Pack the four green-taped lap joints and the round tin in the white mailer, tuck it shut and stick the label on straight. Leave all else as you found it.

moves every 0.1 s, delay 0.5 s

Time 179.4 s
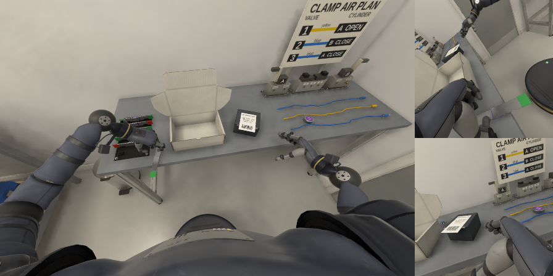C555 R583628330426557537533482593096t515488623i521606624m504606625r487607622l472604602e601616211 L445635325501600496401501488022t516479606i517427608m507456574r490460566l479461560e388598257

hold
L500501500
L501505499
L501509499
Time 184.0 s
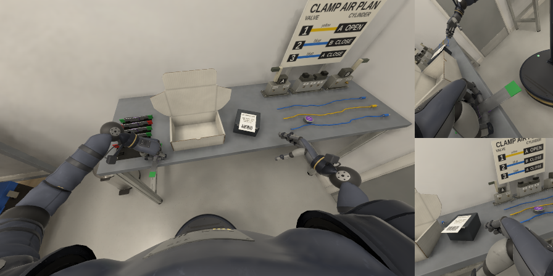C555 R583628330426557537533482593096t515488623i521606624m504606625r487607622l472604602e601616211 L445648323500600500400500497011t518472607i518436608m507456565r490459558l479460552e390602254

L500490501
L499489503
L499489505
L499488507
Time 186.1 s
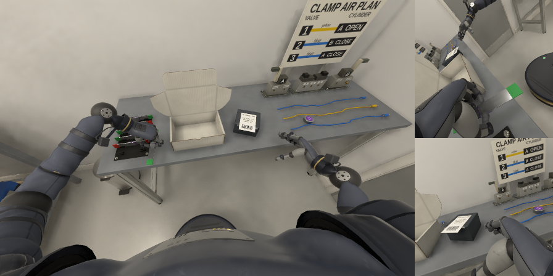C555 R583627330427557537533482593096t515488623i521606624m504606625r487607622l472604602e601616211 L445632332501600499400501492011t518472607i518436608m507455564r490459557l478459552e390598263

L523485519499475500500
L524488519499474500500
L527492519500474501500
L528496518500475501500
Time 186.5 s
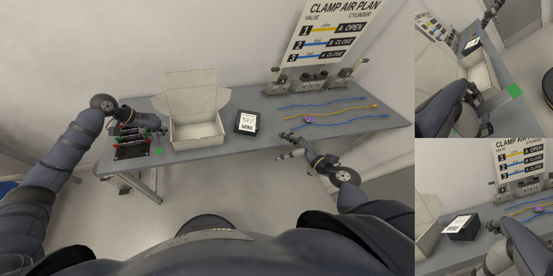C555 R583628330427557537533482593096t515488623i521606624m504606625r487607622l472604602e601616211 L451622339501600497408500460011t518472607i518436608m507455564r490459557l478459552e392597267

L529500517500475501500
L529503515500474501500
L528506513501474502500
L527508512501475502500
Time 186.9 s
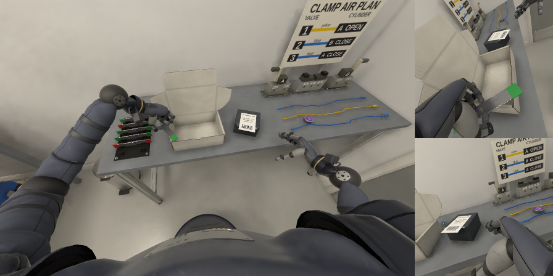C555 R583628330427557537533482593096t515488623i521606624m504606625r487607622l472604602e601616211 L460615347503600495429498430011t518472607i518436608m507455564r490459557l478459552e398597274

L527510510502475502500
L527511508502475502500
L524512506502477501500
L520511505501481501500
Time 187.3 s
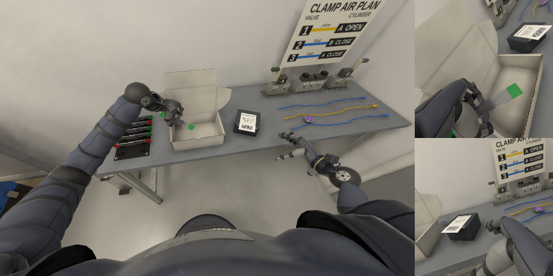C555 R583628330427557537533482593096t515488623i521606624m504606625r487607622l472604602e601616211 L472615354503600495460497409011t518472607i518436608m507455564r490459557l478459552e409599283

L513508503501486501500
L508504502501492501500
L503502501501496501500
L501500500
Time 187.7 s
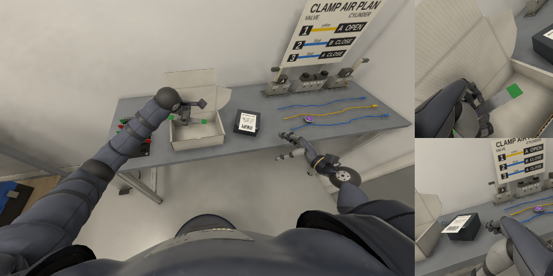C555 R583628330427557537533482593096t515488623i521606624m504606625r487607622l472604602e601616211 L484619359502600498496498400011t518472607i518436608m507455564r490459557l478459552e424602288

hold
hold
L500504500
L500510500
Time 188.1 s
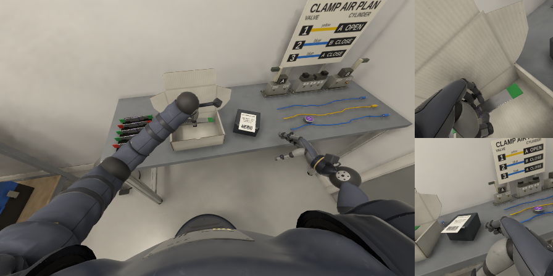C555 R583628330426557537533482593096t515488623i521606624m504606625r487607622l472604602e601616211 L490622361501600500517500401011t518472607i518436608m507455564r490459557l478459552e433603290

L499519499
L500526499
L500531500
L500532500
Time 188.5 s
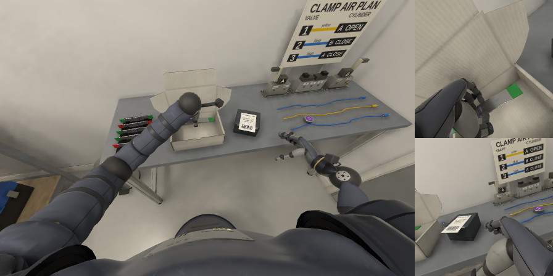C555 R583628330426557537533482593096t515488623i521606624m504606625r487607622l472604602e601616211 L490622361500600500519500402011t518472607i518436608m507455564r490459557l478459552e434603291

L499530499e497507492
L499525499
L500518500
L501513500
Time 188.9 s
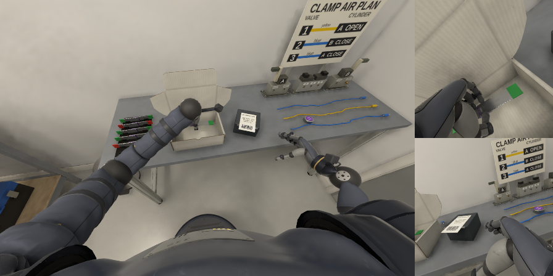C555 R583628330426557537533482593096t515488623i521606624m504606625r487607622l472604602e601616211 L490630361500600500518500402011t518472607i518436608m507455564r490459557l478459552e434606288

L500509500
L500506500
hold
hold
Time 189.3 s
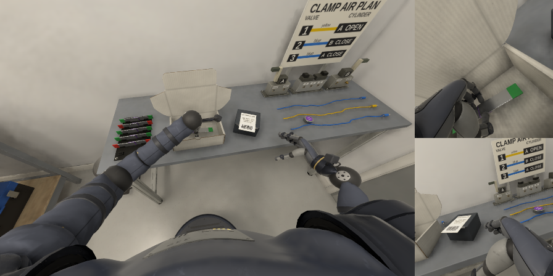C555 R583628330427557537533482593096t515488623i521606624m504606625r487607622l472604602e601616211 L490642361500600500519500402011t518472607i518436608m507455564r490459557l478459552e433609285

L500502500t500499499i500502499
Lt500500501i500501500
Lt500502500i500499500
Lt500504501i500497500
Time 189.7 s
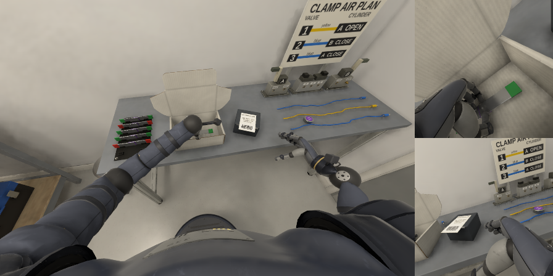C555 R583628330426557537533482593096t515488623i521606624m504606625r487607622l472604602e601616211 L490647361500600500518500402011t518472607i518436608m507455564r490459557l478459552e434611284

Lt500505500i500496499
Lt499506500i499492500m500501503r500500502l500500502
Lt499504500i499493500m500501505r501502503
Li499497500m500501507r500501506l501502505
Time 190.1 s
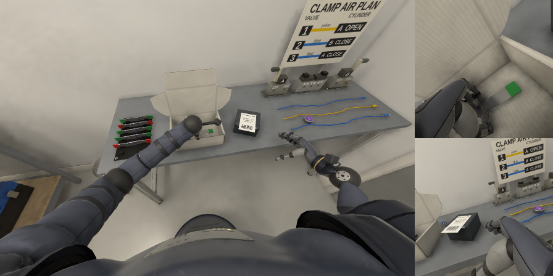C555 R583628330426557537533482593096t515488623i521606624m504606625r487607622l472604602e601616211 L490647361500600500518500402011t517471606i518435608m507455564r490459557l478459552e434611284

Lm500500506
Lr500499503l500500503
L500497500m500500502r500500502l500500502
L500493500r500500502l500500502
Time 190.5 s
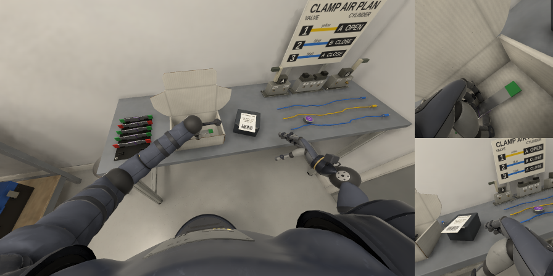C555 R583628330426557537533482593096t515488623i521606624m504606625r487607622l472604602e601616211 L490647361500600500518500402019t517477607i518430608m507456565r490459558l478459552e434611283

L499486499m500500501
L498477499500500499500r500500501
L496469497500500496500
L493463493501500493500
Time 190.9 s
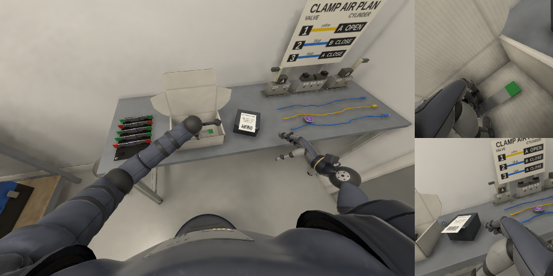C555 R583628330426557537533482593096t515488623i521606624m504606625r487607622l472604602e601616211 L490647361500600500518500402022t517479607i517427608m507456573r490460564l479461557e434611283

L488460488502500490500e478497496
L483457484502500486500
L482458483502500484500
L483463484502500485500
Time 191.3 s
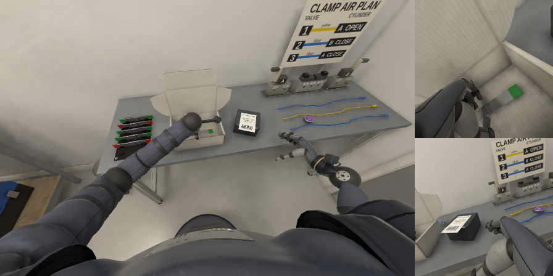C555 R583628330426557537533482593096t515488623i521606624m504606625r487607622l472604602e601616211 L490641360501600500518500402022t517479607i517427608m507457574r490460566l478461559e433610284

L487472488502501488500
L492481492501501492500
L496490496500500496500
hold
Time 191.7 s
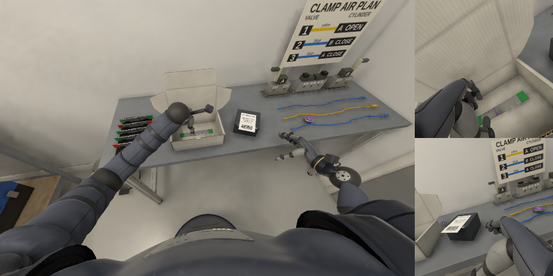C555 R583628330426557537533482593096t515488623i521606624m504606625r487607622l472604602e601616211 L486624356515599503518500402022t517479607i517427608m507457574r490460566l478461559e425609283

hold
hold
Lt500500501i500499502m500500501
Lt501504508i500492510m499499512
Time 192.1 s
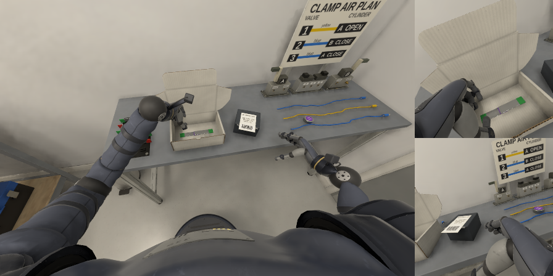C555 R583627330426557537533482593096t515488623i521606624m504606625r487607622l472604602e601616211 L481612351533594506518500402022t517479607i517427608m507457574r490460566l478461559e418609278

Lt501515516i501480517m498487534
Lt501526515i505473513m499456547
Lt498527507i505480505m501443535
Lt498516500i506493500m502458513
Lt498507498i503497499m501477501
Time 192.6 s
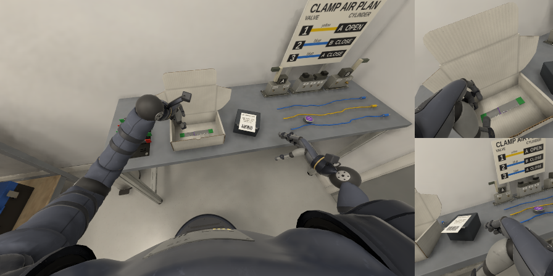C555 R583627330426557537533482593096t515488623i521606624m504606625r487607622l472604602e601616211 L481611350533594506518500402023t517480608i516426610m507457575r490460566l478461559e418609278

hold
hold
hold
hold
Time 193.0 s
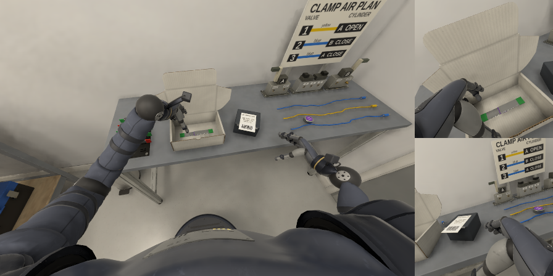C555 R583627330426557537533482593096t515488623i521606624m504606625r487607622l472604602e601616211 L481611350533594506518500402091t516508624i521397625m506408626r490460566l478461559e418609278

hold
hold
hold
hold
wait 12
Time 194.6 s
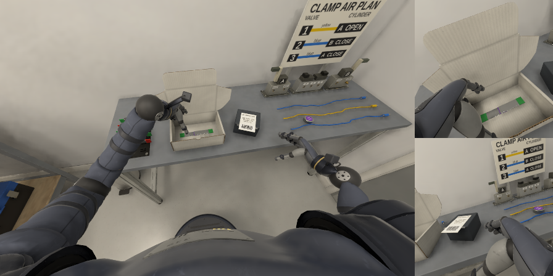C555 R583627330426557537533482593096t515488623i521606624m504606625r487607622l472604602e601616211 L481611350533594506518500402096t515512623i523396625m506394626r490460566l478461559e418609278

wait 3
L495501499500500499500t500486502i500508501m500508500
L490502498t500482502i500511501m500512500
L481503497501500498500t500484501m500511500
L474504497502500498500t500488500i501504498m500511500
L470505497502500497500t500487500i501506499m500512500
L468505497501500497500t500485500i500509500m500512500
L467505496501500497500t500488500i500511500m500512500e474497476
L467505496502500497500t500491500i500510500m500512500
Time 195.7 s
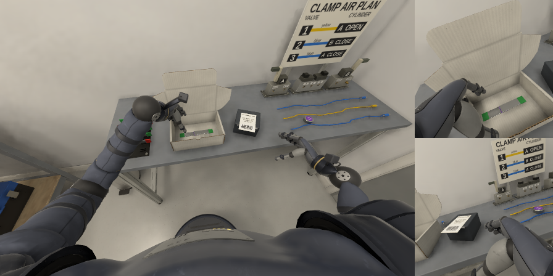C555 R583628330426557537533482593096t515488623i521606624m504606625r487607622l472604602e601616211 L478611350535594506518500402077t515497625i523407627m506404626r490460566l478461559e416610276

L468506497502500497500t500491500i500511500m500513500
L468507497501500497500t500496500i500513500m500512500
L468507498501500497500t500497500i500513500m500506500
L469508499501500497500t500497500i500507500m500504500
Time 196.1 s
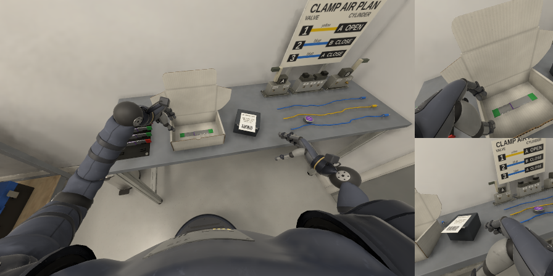C555 R583627330426557537533482593096t515488623i521606624m504606625r487607622l472604602e601616211 L465613349538592508518501402049t515481625i524416626m506418626r490460566l478461559e407610268

L470509500501500498500t500497499i500502499m500503499
L470510501501500498500t501492498i499503498m500505498r500500498l501500498
L470511502501500498500t500499500i500501500m500501500r500500501l501500500
L471512503501500498500t500502501m500499501r500500501
